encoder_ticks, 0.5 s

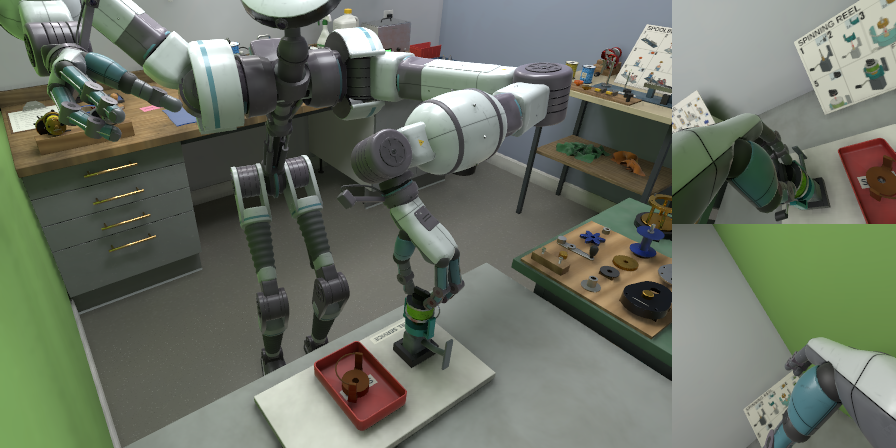R joints 56 140 -25 135 -55 -13 -109, 595 -349 518, 57 73 -38, 82 -54 19, 119, tips 21 -14 152, 30 130 154, 6 130 155. L joints 127 32 -95 113 59 -99 109, 724 45 172, 0 0 -100, -86 -50 0, 26, tips 22 -35 153, 34 -81 154, 9 -81 154. Torso joints 378. Base. Camera 1271 -335 735, -78 31 -54, 37 93 0
2682,3644,1764,3583,1428,1904,811,119,21,-14,152,30,130,154,6,130,155,3495,2413,968,3332,2722,920,3286,26,22,-35,153,34,-81,154,9,-81,154,378,0,0,2048

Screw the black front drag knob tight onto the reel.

2680,3644,1764,3583,1428,1902,810,119,21,-14,152,30,130,154,6,130,155,3491,2527,969,3371,2725,1236,2834,10,23,-48,150,33,-75,153,8,-74,152,379,0,0,2048
